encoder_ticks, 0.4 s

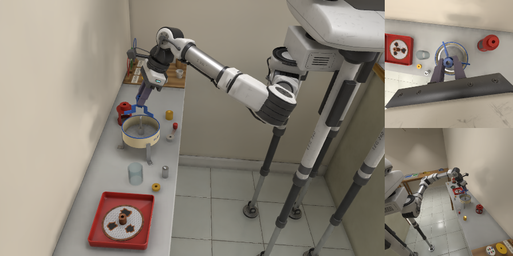R joints -71 105 72 108 90 87 -55, 761 128 224, 41 10 -91, 25 -97 1, 21. Torso joints 576. Camera 684 981 801, -9 -77 -63, -100 6 7
1246,3240,2865,3275,3077,3044,1425,21,576

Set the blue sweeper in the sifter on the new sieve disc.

1237,3213,2906,3309,3119,3013,1401,11,576
